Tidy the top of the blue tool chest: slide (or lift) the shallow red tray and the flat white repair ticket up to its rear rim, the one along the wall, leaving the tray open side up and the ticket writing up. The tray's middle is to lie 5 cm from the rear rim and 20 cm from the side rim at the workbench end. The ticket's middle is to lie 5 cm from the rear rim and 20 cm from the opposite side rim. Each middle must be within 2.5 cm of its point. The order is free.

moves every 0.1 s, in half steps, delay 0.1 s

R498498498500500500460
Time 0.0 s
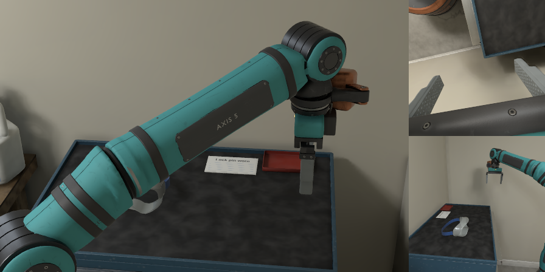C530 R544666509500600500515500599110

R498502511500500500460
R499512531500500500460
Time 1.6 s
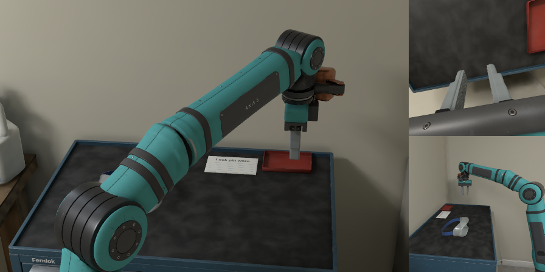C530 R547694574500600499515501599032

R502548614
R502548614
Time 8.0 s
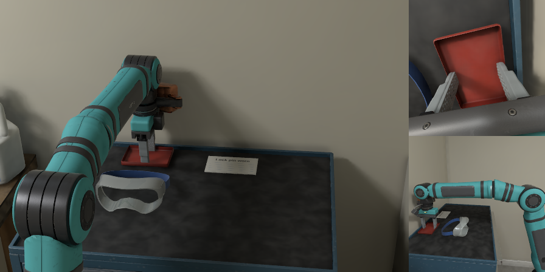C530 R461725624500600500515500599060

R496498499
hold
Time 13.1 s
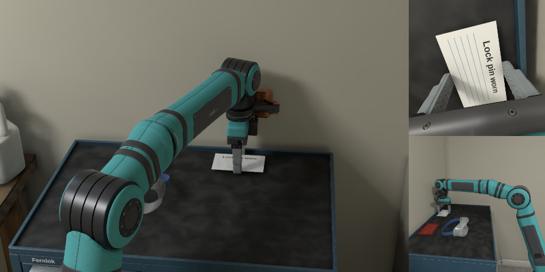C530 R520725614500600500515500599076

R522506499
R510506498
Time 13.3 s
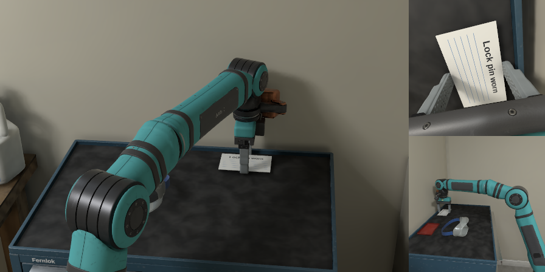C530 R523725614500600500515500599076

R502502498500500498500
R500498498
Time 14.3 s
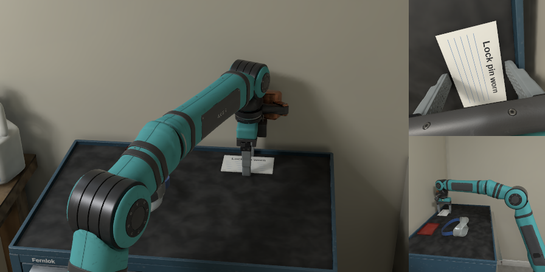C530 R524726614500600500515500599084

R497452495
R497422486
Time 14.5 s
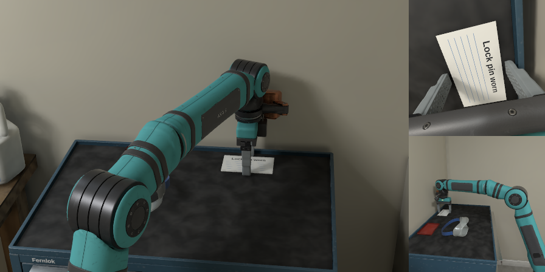C530 R524725614500600500515500599084

R495400475500500500526
R492392461
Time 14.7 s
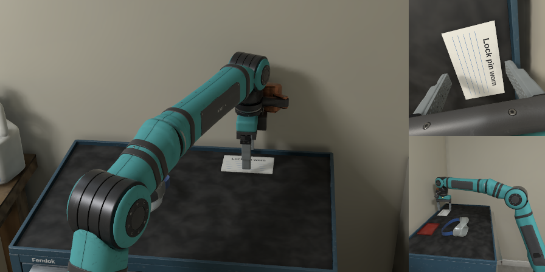C530 R524719613500600500515500599084

R489396451
R489412451
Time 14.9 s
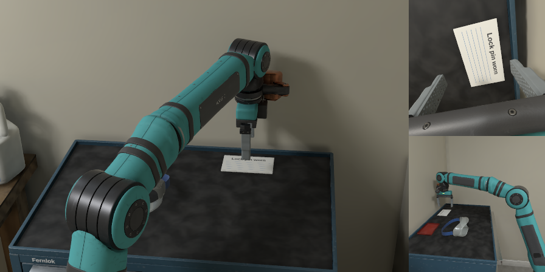C530 R524710610500600500515500599109

R491432459
R495462477
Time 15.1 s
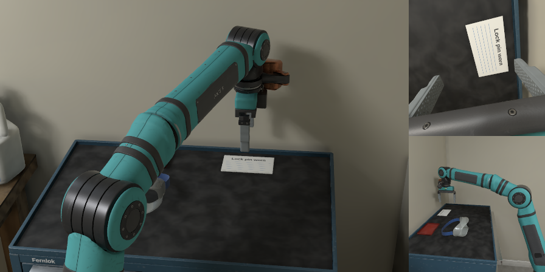C530 R523701606500600500515500599110

hold
hold
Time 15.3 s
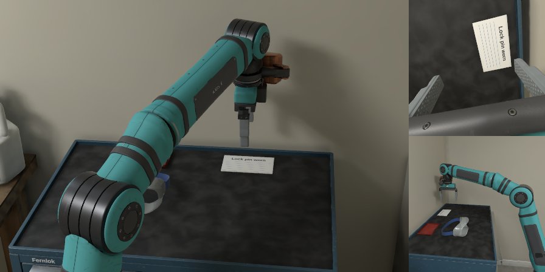C530 R523697603500600500515500599110

hold
hold
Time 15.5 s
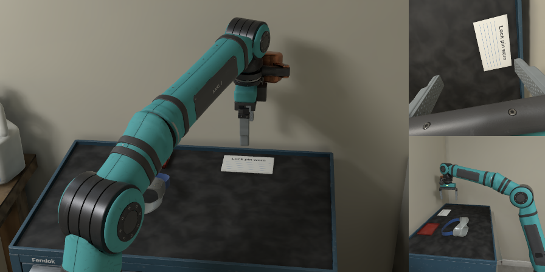C530 R523697603500600500515500599110

hold
hold
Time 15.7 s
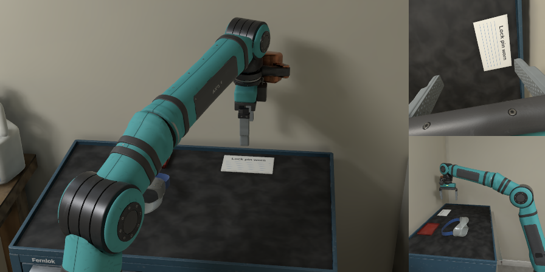C530 R523697603500600500515500599110

hold
hold
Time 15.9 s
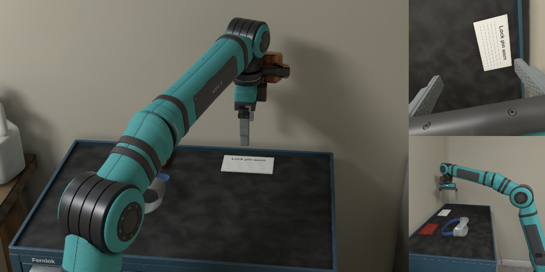C530 R523697603500600500515500599110

hold
hold
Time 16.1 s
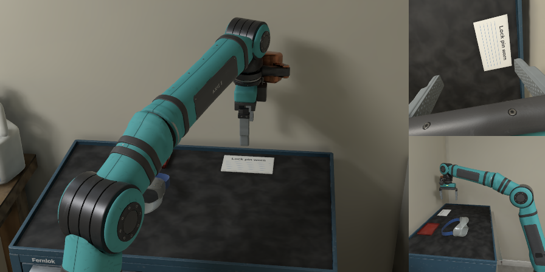C530 R523697603500600500515500599110

done
